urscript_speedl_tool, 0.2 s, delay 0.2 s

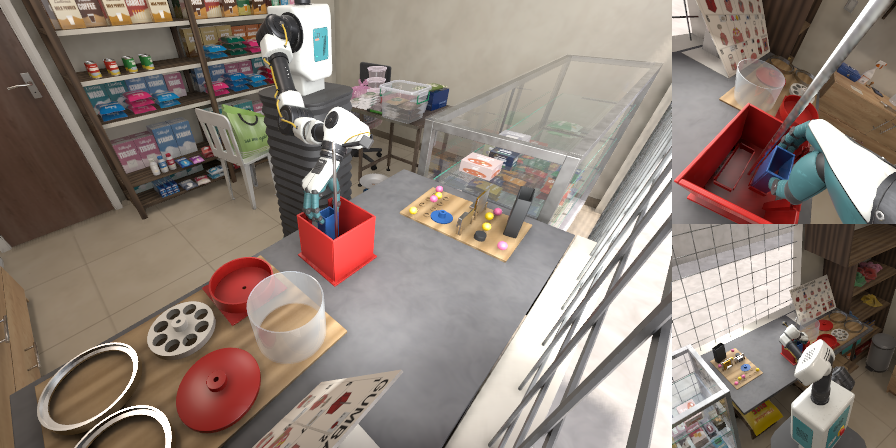R -35 455 634, 14 98 -14, -74 1 -67, 39, tips 15 19 124, 23 73 126, 6 73 125, -10 43 56, -22 42 50. Base. Camera 584, -2 61 79, 100 3 0

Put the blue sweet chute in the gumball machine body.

speedl(in_tool([0.000, 0.000, 0.000, 0.00, 0.00, 0.00]), a=5)
rq_move(160)
set_thumb([-0.003, -0.083, 0.016])
set_index([0.004, 0.048, 0.012])
set_middle([0.001, 0.043, 0.010])
set_ring([0.000, 0.000, 0.000])
set_little([0.000, 0.000, 0.000])
set_base([0.000, 0.000, 0.00])
